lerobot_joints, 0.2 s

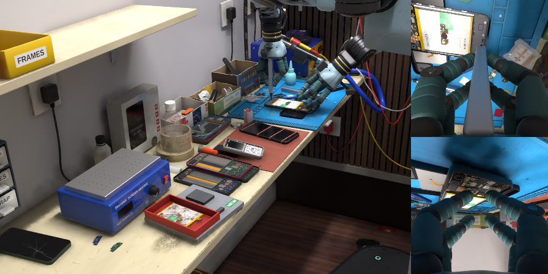R joints 33 47 -84 124 2 -49 -36, 377 -26 44, 54 46 -70, -65 76 0, 14, tips 19 -15 131, 19 15 131, -19 15 131, -19 -14 131. L joints 89 -5 -121 56 -70 65 77, 507 -31 77, -3 -1 -100, 94 35 -4, 7, tips 19 13 131, 19 -10 131, -19 -5 130, -19 5 130. Torso joints 691. Base. Camera -528 1255 645, 66 -62 -42, -70 -71 -5
{"right_j1.pos": 32.8, "right_j2.pos": 46.7, "right_j3.pos": -84.5, "right_j4.pos": 123.6, "right_j5.pos": 1.6, "right_j6.pos": -49.1, "right_j7.pos": -36.1, "right_grip.pos": 12, "right_thumb_x.pos": 18.6, "right_thumb_y.pos": -15.0, "right_thumb_z.pos": 131.0, "right_index_x.pos": 18.6, "right_index_y.pos": 15.0, "right_index_z.pos": 130.9, "right_middle_x.pos": -18.6, "right_middle_y.pos": 14.5, "right_middle_z.pos": 130.8, "right_ring_x.pos": -18.6, "right_ring_y.pos": -14.4, "right_ring_z.pos": 130.9, "left_j1.pos": 89.0, "left_j2.pos": -4.7, "left_j3.pos": -120.6, "left_j4.pos": 56.0, "left_j5.pos": -70.4, "left_j6.pos": 65.1, "left_j7.pos": 76.6, "left_grip.pos": 6, "left_thumb_x.pos": 18.8, "left_thumb_y.pos": 13.3, "left_thumb_z.pos": 130.8, "left_index_x.pos": 18.6, "left_index_y.pos": -9.6, "left_index_z.pos": 130.9, "left_middle_x.pos": -18.6, "left_middle_y.pos": -4.9, "left_middle_z.pos": 129.9, "left_ring_x.pos": -18.6, "left_ring_y.pos": 5.2, "left_ring_z.pos": 130.2, "t1.pos": 690.7, "forward.pos": 0.0, "left.pos": 0.0, "turn_left.pos": 0.0}

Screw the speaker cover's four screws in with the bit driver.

{"right_j1.pos": 32.6, "right_j2.pos": 46.5, "right_j3.pos": -84.6, "right_j4.pos": 122.6, "right_j5.pos": 1.7, "right_j6.pos": -48.7, "right_j7.pos": -36.0, "right_grip.pos": 15, "right_thumb_x.pos": 18.9, "right_thumb_y.pos": -16.1, "right_thumb_z.pos": 132.1, "right_index_x.pos": 18.6, "right_index_y.pos": 17.1, "right_index_z.pos": 131.2, "right_middle_x.pos": -18.6, "right_middle_y.pos": 14.9, "right_middle_z.pos": 131.0, "right_ring_x.pos": -18.6, "right_ring_y.pos": -14.8, "right_ring_z.pos": 131.1, "left_j1.pos": 88.0, "left_j2.pos": -4.1, "left_j3.pos": -119.1, "left_j4.pos": 58.3, "left_j5.pos": -74.2, "left_j6.pos": 66.3, "left_j7.pos": 42.2, "left_grip.pos": 0, "left_thumb_x.pos": 19.1, "left_thumb_y.pos": -3.4, "left_thumb_z.pos": 124.0, "left_index_x.pos": 17.6, "left_index_y.pos": 15.3, "left_index_z.pos": 116.9, "left_middle_x.pos": -18.6, "left_middle_y.pos": 15.2, "left_middle_z.pos": 118.1, "left_ring_x.pos": -18.6, "left_ring_y.pos": -15.5, "left_ring_z.pos": 118.3, "t1.pos": 689.7, "forward.pos": -0.1, "left.pos": 0.0, "turn_left.pos": 0.0}
